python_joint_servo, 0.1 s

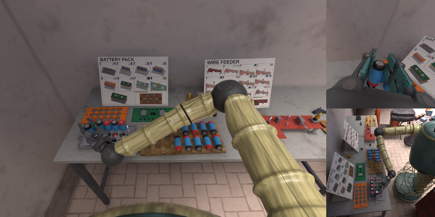R joints 89 -8 62 109 -20 64 110, 516 470 107, 53 84 -6, 84 -53 11, 31. Torso joints 632. Base. Camera 131 18 665, 71 15 -69, 21 -98 0
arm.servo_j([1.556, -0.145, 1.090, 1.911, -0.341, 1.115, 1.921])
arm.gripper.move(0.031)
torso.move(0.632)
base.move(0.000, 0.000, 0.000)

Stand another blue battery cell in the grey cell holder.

arm.servo_j([1.550, -0.146, 1.085, 1.906, -0.349, 1.115, 1.922])
arm.gripper.move(0.020)
